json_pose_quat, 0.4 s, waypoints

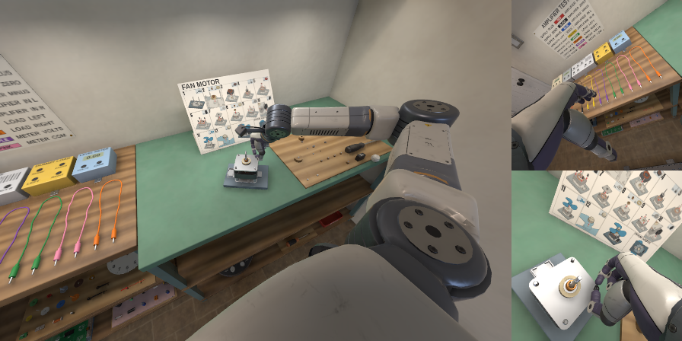R 512 -340 82, -2 11 -99, 95 -31 -6, 4, tips 17 32 106, 19 58 108, 7 45 63, -10 43 56, -22 42 51. L 380 400 304, 0 0 -100, -100 0 0, 96, tips 15 12 123, 21 -106 124, 4 -106 125, -13 -107 122, -28 -104 102. Base. Camera 114 -47 529, 55 -40 -73, -59 -81 0
{"right": {"position": [0.512, -0.340, 0.082], "rotation": [0.051, -0.810, -0.584, -0.021], "gripper": 0.004, "thumb": [0.017, 0.032, 0.106], "index": [0.019, 0.058, 0.108], "middle": [0.007, 0.045, 0.063], "ring": [-0.010, 0.043, 0.056], "little": [-0.022, 0.042, 0.051]}, "left": {"position": [0.380, 0.400, 0.304], "rotation": [0.000, 0.707, -0.707, 0.001], "gripper": 0.096, "thumb": [0.015, 0.012, 0.123], "index": [0.021, -0.106, 0.124], "middle": [0.004, -0.106, 0.125], "ring": [-0.013, -0.107, 0.122], "little": [-0.028, -0.104, 0.102]}, "base": [0.000, 0.000, 0.000]}

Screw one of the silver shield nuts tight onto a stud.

{"right": {"position": [0.514, -0.340, 0.082], "rotation": [0.038, -0.553, -0.831, -0.041], "index": [0.018, 0.060, 0.108], "middle": [0.007, 0.043, 0.071], "ring": [-0.010, 0.041, 0.062], "little": [-0.021, 0.040, 0.055]}, "left": {"rotation": [0.000, 0.707, -0.707, 0.000]}}
